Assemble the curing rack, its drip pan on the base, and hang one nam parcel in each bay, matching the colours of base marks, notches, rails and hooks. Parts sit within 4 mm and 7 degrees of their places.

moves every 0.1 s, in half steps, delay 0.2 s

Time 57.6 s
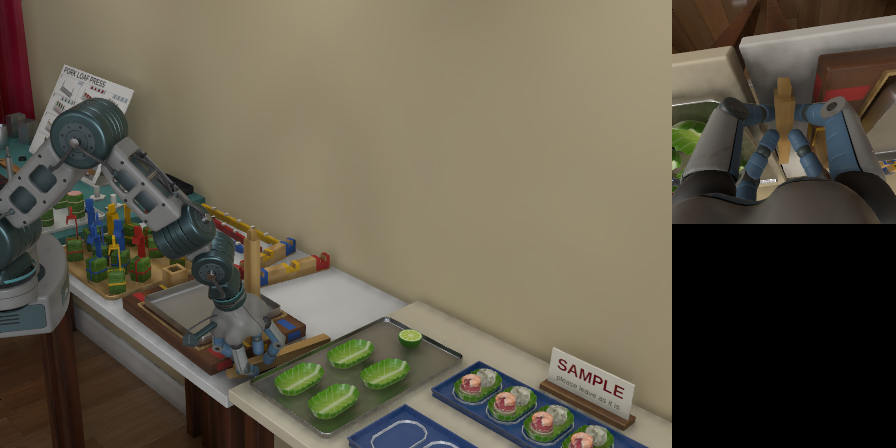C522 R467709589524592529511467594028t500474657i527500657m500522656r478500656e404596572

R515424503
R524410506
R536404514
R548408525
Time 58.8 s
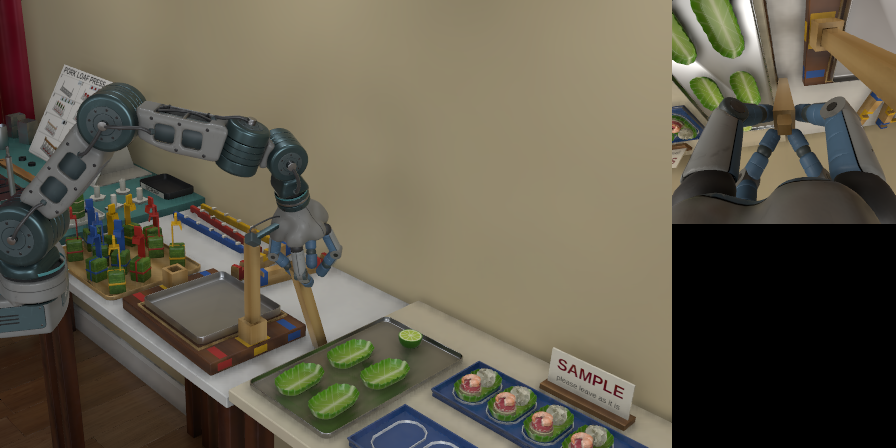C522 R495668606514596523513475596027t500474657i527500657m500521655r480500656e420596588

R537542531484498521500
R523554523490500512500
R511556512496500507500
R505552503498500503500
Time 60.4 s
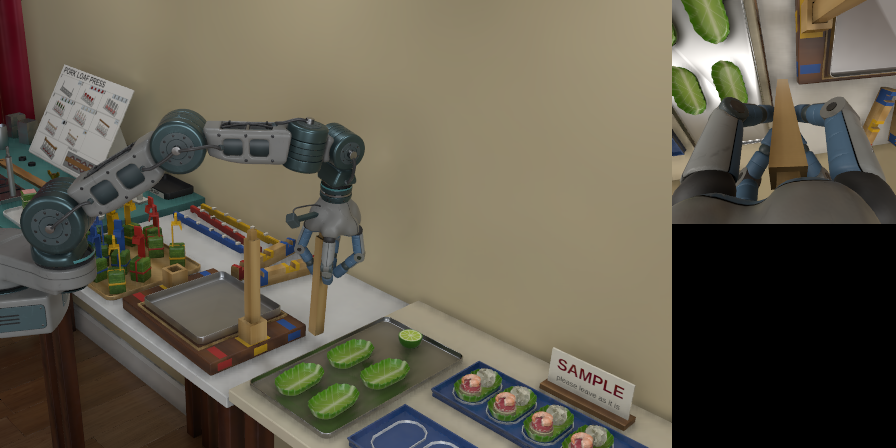C522 R500674618496600509514492599021t500475657i526500657m500515653r485500653e433606601

R414448554
R414450554
R415454557e438460507
R412456557499498502500e439466505
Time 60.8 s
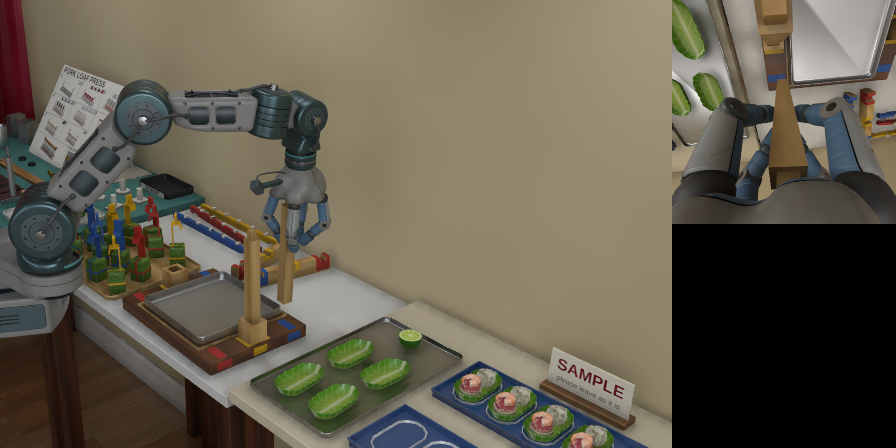C522 R480661630497600509514492599019t500475657i526500657m500514653r486500653e414591602

R411460556
R409472558497498501500
R409486562498498499500
R407500561498498499500
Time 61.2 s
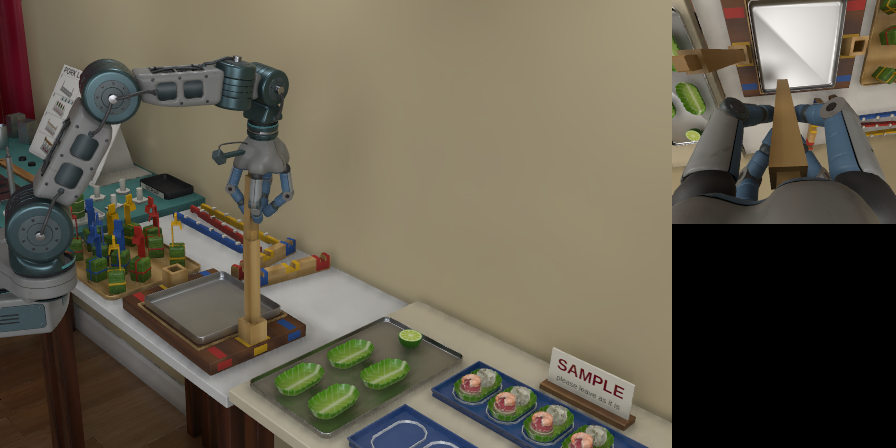C522 R461652641497600508513493599019t500475657i526500657m500514653r486500653e400584602

R406508560497498498500
R407516561
R410520561496496499500
R414524558
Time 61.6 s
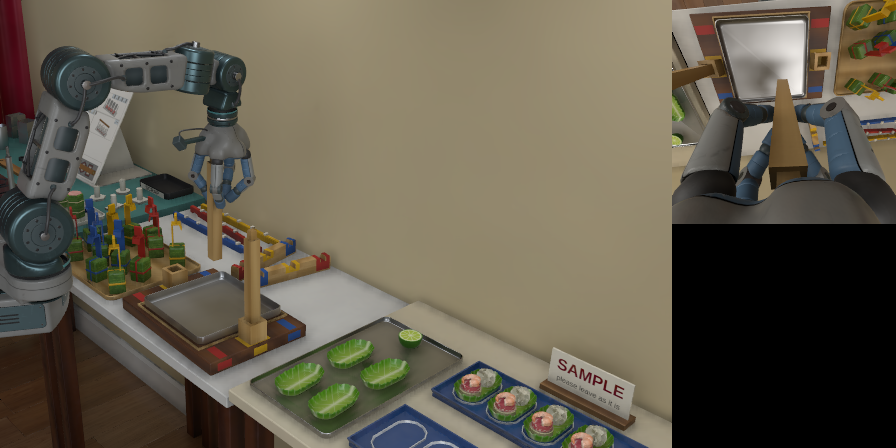C522 R444652652499600506512494599019t500475657i526500657m500514653r486500653e390581603

R422530554498498499500
R446538534
R476540515
R495526504
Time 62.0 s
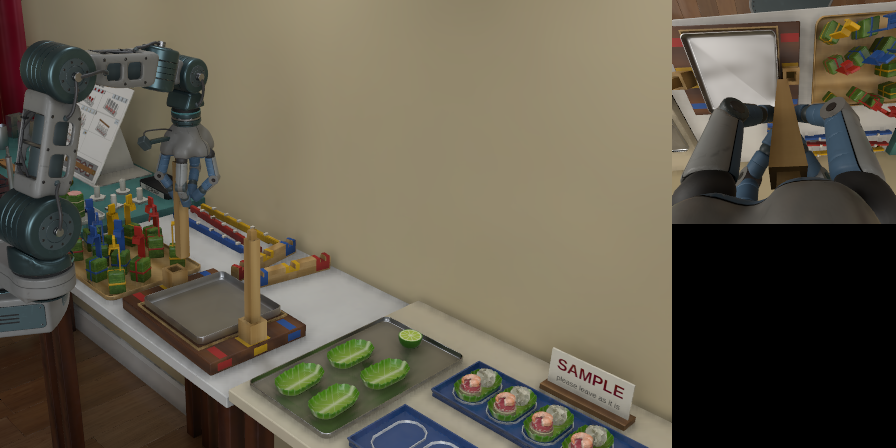C522 R423659665500600503510497599019t500475657i526500657m500514653r486500653e383579605

hold
hold
hold
R499502502500498500500
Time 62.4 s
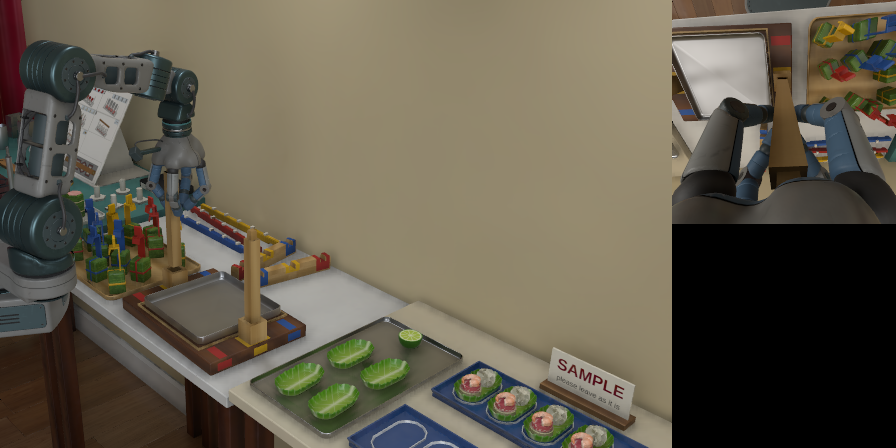C522 R422663666500600503510497599019t500475657i526500657m500514653r486500653e383580605

R496506502
R496510502500498500500
R499516502
R500520500
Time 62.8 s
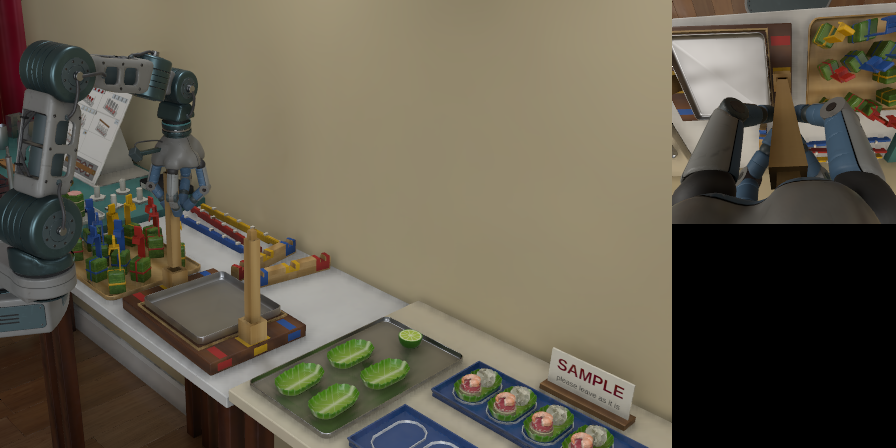C522 R421664666500600504509496600019t500475657i526500657m500514653r486500653e383580606

R500522500
R500514500
hold
hold
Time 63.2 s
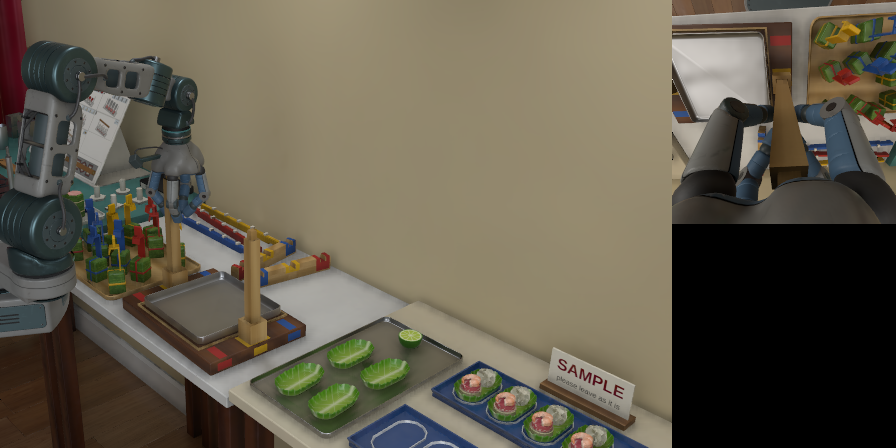C522 R421668666500600503509497600019t500475657i526500657m500514653r486500653e384580607

R500516500
R500534500t500505498i491500496
R500540500t500502499i497500499
R500534500500500500500t500499500i501500500m500501500r499500500
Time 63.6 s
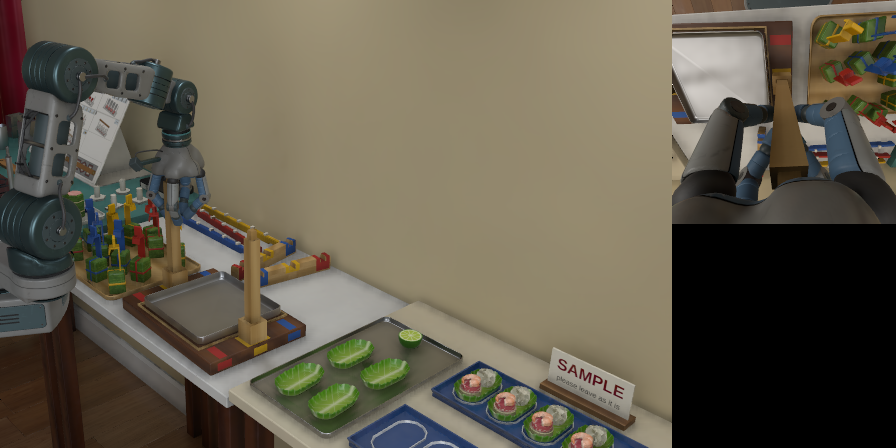C522 R421671666500600503508497600019t500475657i526500657m500514653r486500653e384580608

R500520500t500497500i503500500m500503500r497500500
R499506502t500495500i505500500m500506501r494500501
Rt500491500i508500500m500514503r486500503
R500504500t500491500m500515504r485500504
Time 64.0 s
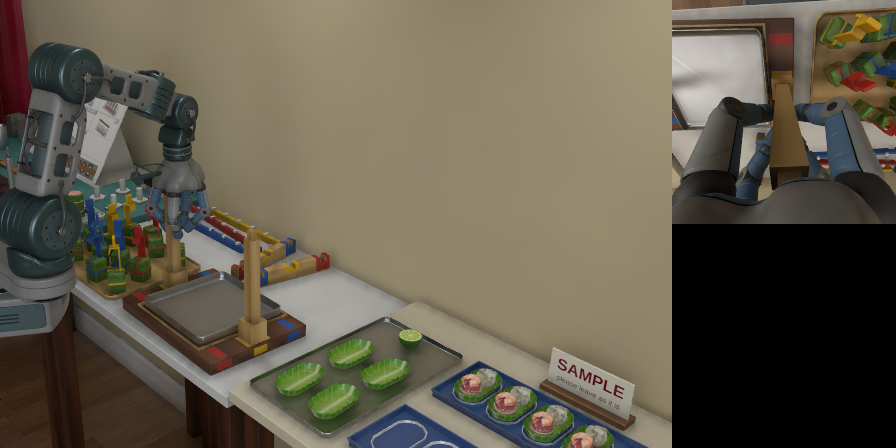C522 R421676666500600503508497600022t500473657i528500657m500515653r486500653e385581609

R500500500t500496500i503500500m500513503r487500503
R500482500m500508502r491500502
R500454500t500502500m500505501
R500414500m500503501r497500501
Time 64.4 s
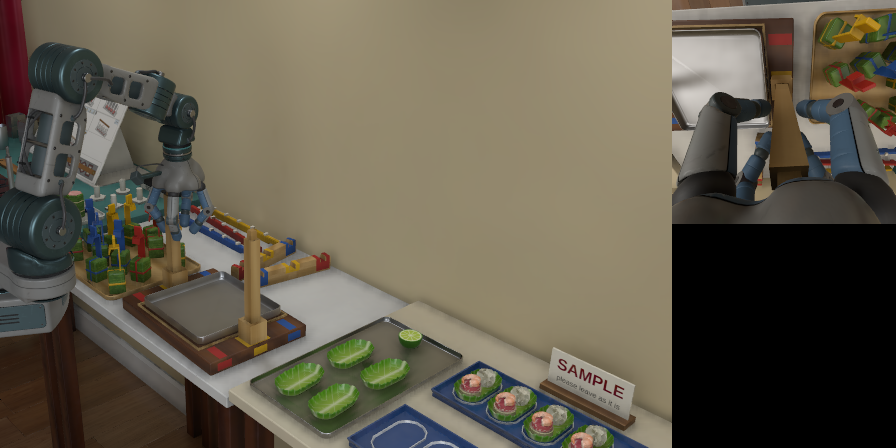C522 R421676666500600503508497600046t500464657i535500657m500530656r470500656e385581609

R503386502
R517388514500504500500
R537406531500510500500
R566444556503530499500
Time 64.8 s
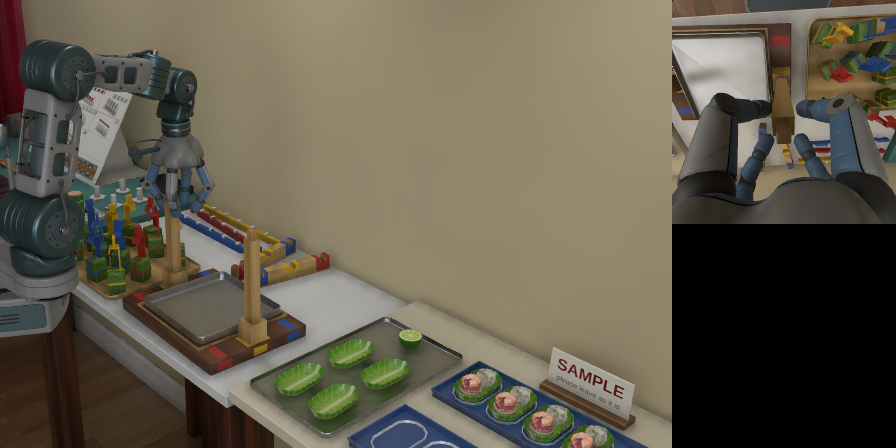C522 R422657667500600504509496600048t500466657i534500657m500533657r467500657e383579605

R589476575506550499500e566526574
R600498585507560497500e569534581
R602510586509560497500
R600526585509560497500
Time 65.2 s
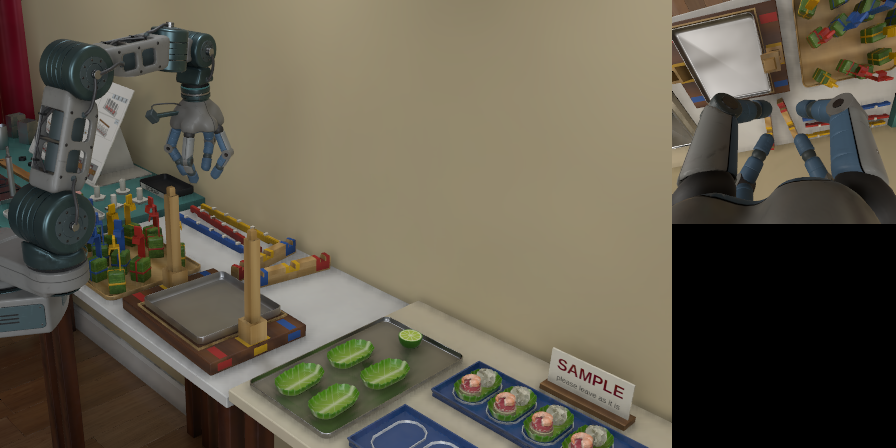C522 R436646680502600506534494594048t500466657i534500657m500533657r467500657e395583619

R595548581510562499500
R581576570506562502500
R565598554498562506500
R544618536495560508500
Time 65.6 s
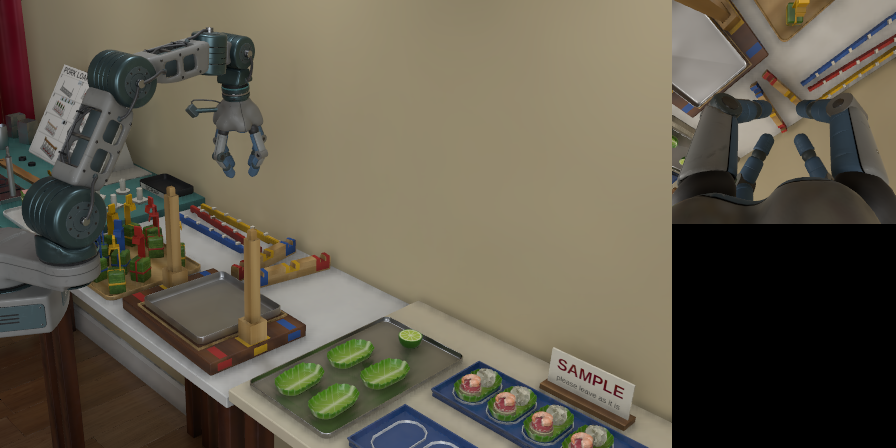C522 R456654698505599510571489569048t500466657i534500657m500534657r467500657e408592637

R526630522493560507500e536558550
R512632508493556507500
R503628502494550506500
R500602500496530502500
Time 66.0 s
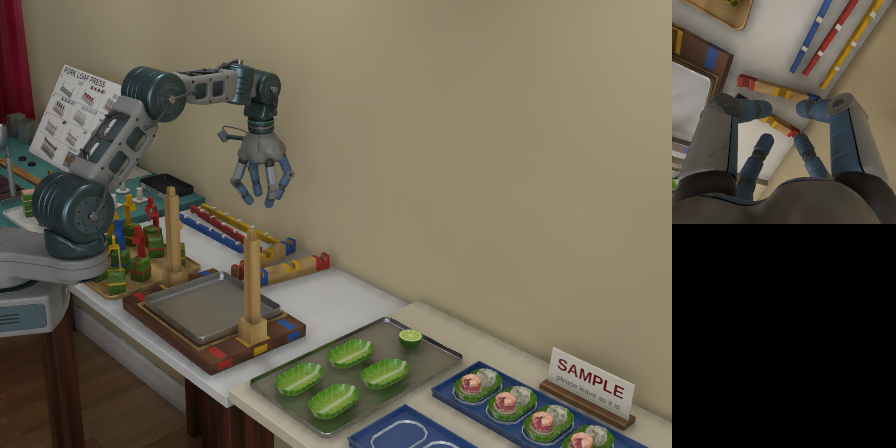C522 R463679705502600503594497533048t500466657i534500657m500534657r467500657e417604649

R498570499
R498534499
R500512500500500500500
hold
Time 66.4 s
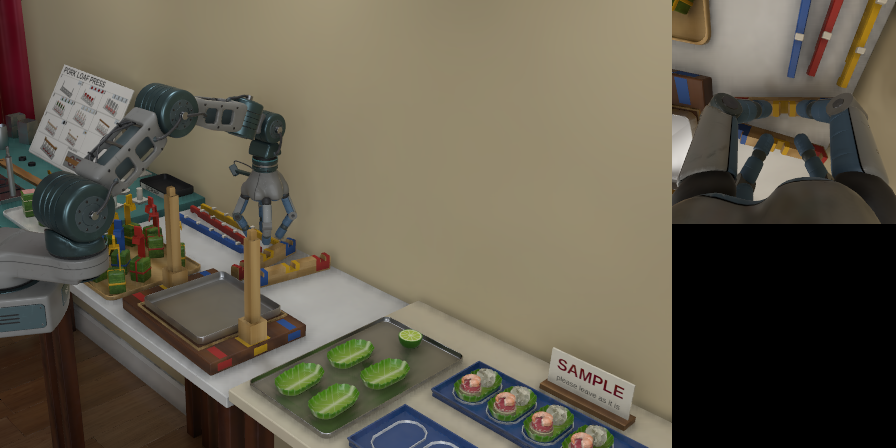C522 R464698705500600500599500515048t500466657i534500657m500534657r466500657e419609653

hold
R500520500
R500542500
R500552500
